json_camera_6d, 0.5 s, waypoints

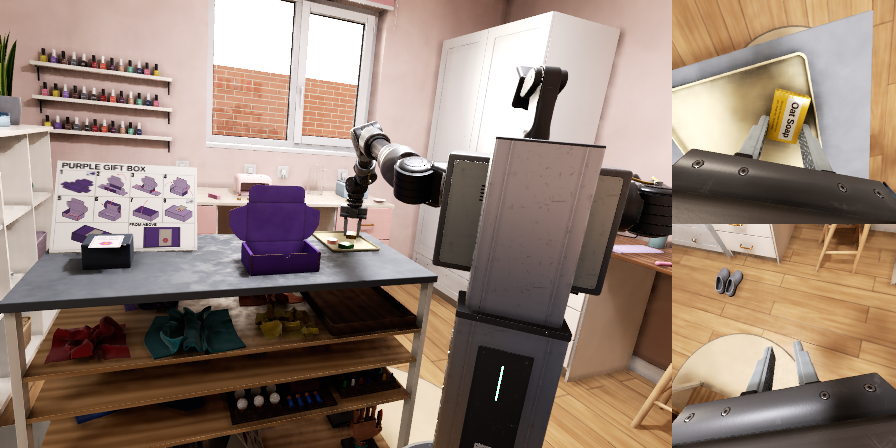R 766 256 1364, 28 73 62, 78 20 -59, 26. L 65 41 1678, -9 97 24, 99 11 -7, 42. Base. Camera 1238, 9 -97 -23
{"right": {"position": [0.766, 0.256, 1.364], "rotation": [0.558, -0.655, 0.509, 0.779, 0.204, -0.592], "gripper": 0.026}, "left": {"position": [0.065, 0.041, 1.678], "rotation": [0.097, -0.228, 0.969, 0.991, 0.113, -0.072], "gripper": 0.042}, "base": [0.000, 0.000, 0.000]}

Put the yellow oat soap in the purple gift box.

{"right": {"position": [0.766, 0.256, 1.364], "rotation": [0.551, -0.658, 0.514, 0.786, 0.202, -0.584], "gripper": 0.026}, "left": {"position": [0.068, 0.011, 1.670], "rotation": [0.100, -0.217, 0.971, 0.990, 0.117, -0.076], "gripper": 0.032}, "base": [0.000, 0.000, 0.000]}
